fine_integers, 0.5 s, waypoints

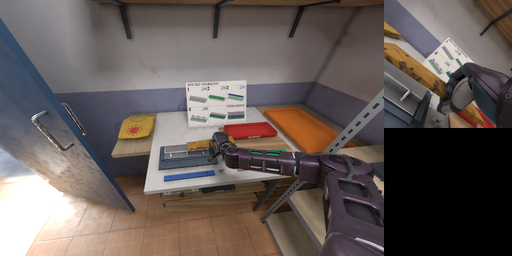R 589 -191 92, 56 0 -83, 83 -1 56, 0, tips 14 15 93, 16 25 77, 4 28 77, -7 26 76, -17 33 50. Base. Camera 137 -13 555, 78 -11 -62, -14 -99 0
58912,-19147,9230,18969,18691,5769,0,1414,1543,9271,1618,2509,7657,438,2769,7689,-711,2592,7644,-1724,3322,4963,0,0,0

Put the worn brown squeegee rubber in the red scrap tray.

58881,-19138,9282,18972,18696,5782,29,1352,1837,9063,1632,2550,7906,436,2775,7701,-676,2629,7755,-1780,3327,4943,1685,-12956,-13
